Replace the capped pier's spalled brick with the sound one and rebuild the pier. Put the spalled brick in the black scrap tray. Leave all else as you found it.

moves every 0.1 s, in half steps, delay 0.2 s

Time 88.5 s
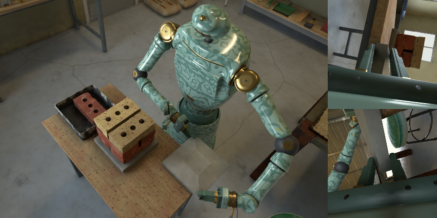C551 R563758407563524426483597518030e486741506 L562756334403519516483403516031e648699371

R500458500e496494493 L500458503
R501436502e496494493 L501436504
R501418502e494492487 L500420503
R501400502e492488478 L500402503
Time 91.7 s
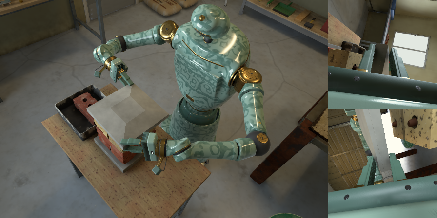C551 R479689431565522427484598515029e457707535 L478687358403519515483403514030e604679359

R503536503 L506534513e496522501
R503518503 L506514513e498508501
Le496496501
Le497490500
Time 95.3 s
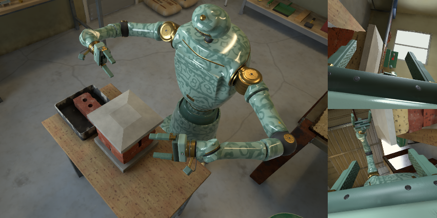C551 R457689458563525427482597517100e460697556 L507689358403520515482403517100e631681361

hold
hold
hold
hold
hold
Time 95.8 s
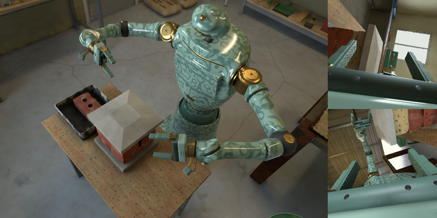C551 R457690458563525427482597517100e460697556 L507689358403520515482403517100e631681361

hold
hold
hold
hold
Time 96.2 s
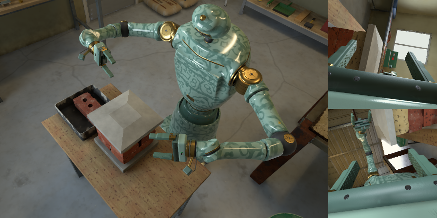C551 R457690458563525427482597517100e460697556 L507689358403520515482403517100e631681361

hold
hold
hold
hold
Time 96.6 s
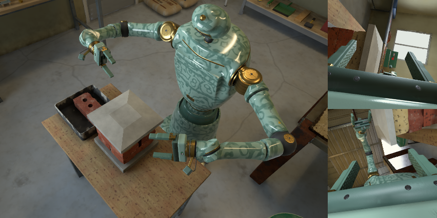C551 R457690458563525427482597517100e460697556 L507689358403520515482403517100e631681361

done
